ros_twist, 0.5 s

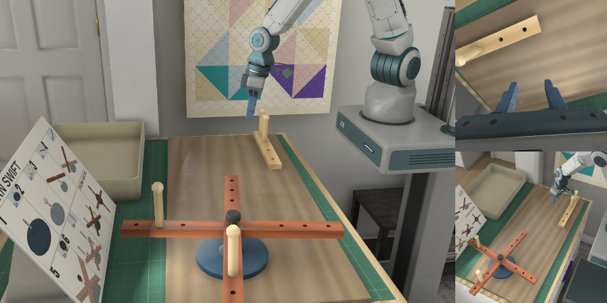R 475 -61 982, 15 -2 -99, 29 96 2, 46. Base. Camera 734 1203 1418, -14 -91 -40, -99 14 1

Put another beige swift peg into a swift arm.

twist: {linear: {x: -0.126, y: -0.196, z: -0.037}, angular: {x: 0.03, y: 0.20, z: -0.06}}
gripper: {position: 0.045}
cmd_vel: {linear: {x: 0.000, y: 0.000}, angular: {z: 0.000}}
